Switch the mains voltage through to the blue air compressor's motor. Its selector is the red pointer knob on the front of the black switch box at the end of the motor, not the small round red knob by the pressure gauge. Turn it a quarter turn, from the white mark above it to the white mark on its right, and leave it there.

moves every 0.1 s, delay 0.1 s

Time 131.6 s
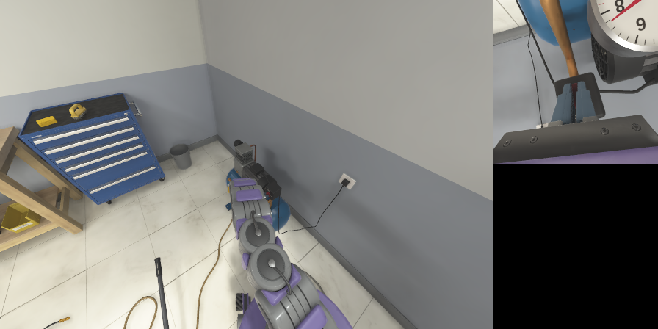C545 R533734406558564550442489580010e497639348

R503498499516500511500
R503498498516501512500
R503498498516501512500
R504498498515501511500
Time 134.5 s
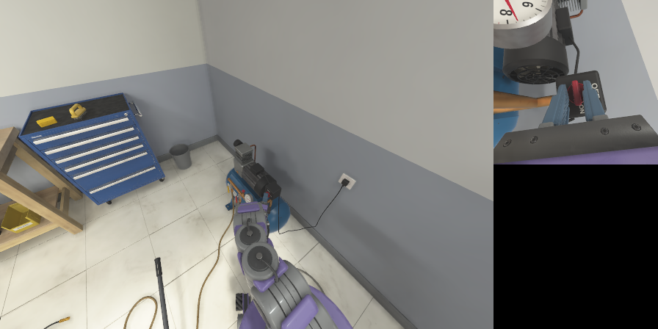C545 R532732407524500597500400500026e506675337

R499498490498503501500
R496497481495505501511
R492494473493508502500
R490490469491510502504
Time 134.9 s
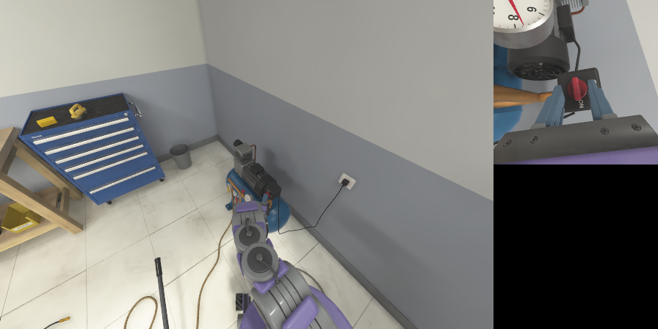C545 R531732402527504596501400504041e503672336

R487485468490511503500
R487484473491510503505e480463492
R490486480493508502500e487471493
R495491488495505501500
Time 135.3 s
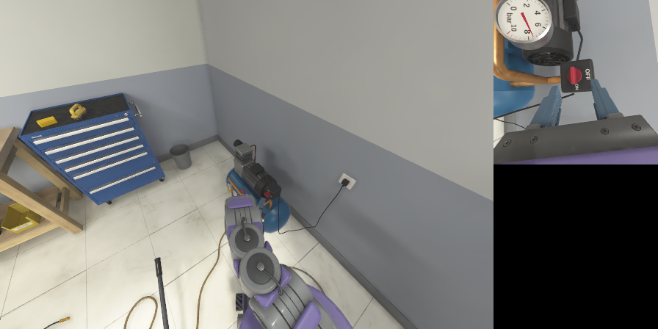C545 R525726390540518590506402517050e493657332

hold
R501499498
hold
hold
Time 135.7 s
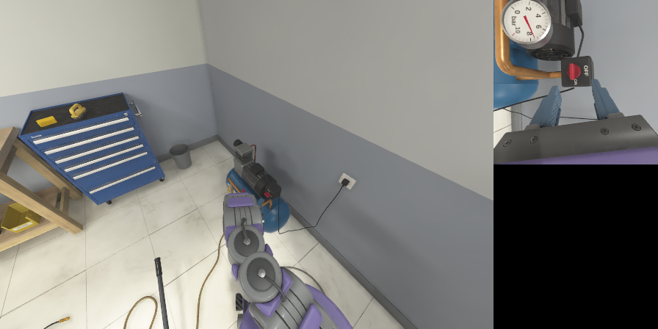C545 R524724387544523587508403521050e491652331

hold
hold
hold
hold
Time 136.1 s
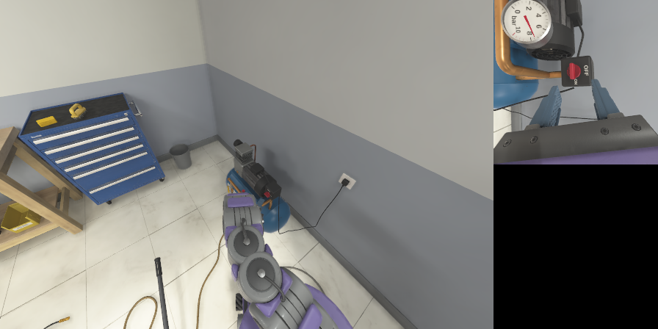C545 R524724387544523587508403521050e491652331

hold
hold
hold
hold
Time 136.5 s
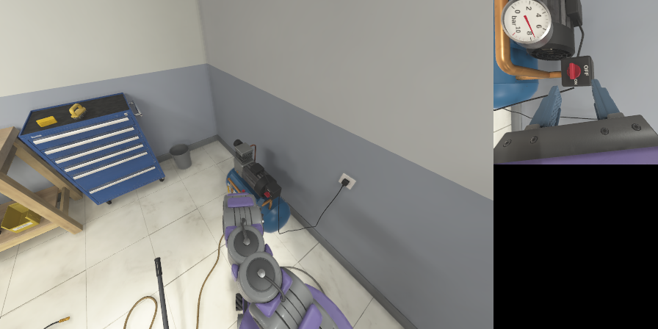C545 R524724387544523587508403521050e491652331

done
